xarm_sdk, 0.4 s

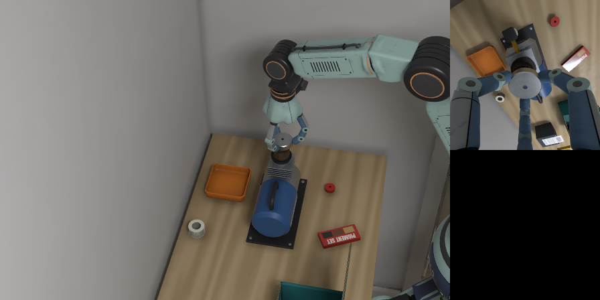R 386 -270 227, 0 0 -100, -27 96 0, 45, tips 0 -30 146, 26 15 146, -27 16 146. Camera 665 1020 1567, -7 -69 -72, -99 15 -4
arm.set_servo_cartesian([386.3, -269.8, 227.1, 179.9, -0.2, -164.6])
arm.set_gripper_position(270)
arm.move_thumb(0.0, -29.9, 146.3)
arm.move_index(26.5, 15.3, 146.1)
arm.move_middle(-27.1, 15.5, 146.1)

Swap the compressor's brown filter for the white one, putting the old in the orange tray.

arm.set_servo_cartesian([331.4, -234.8, 249.8, 179.9, -0.2, -164.6])
arm.set_gripper_position(183)
arm.move_thumb(0.0, -18.8, 142.8)
arm.move_index(14.6, 8.1, 142.0)
arm.move_middle(-15.4, 8.3, 142.0)
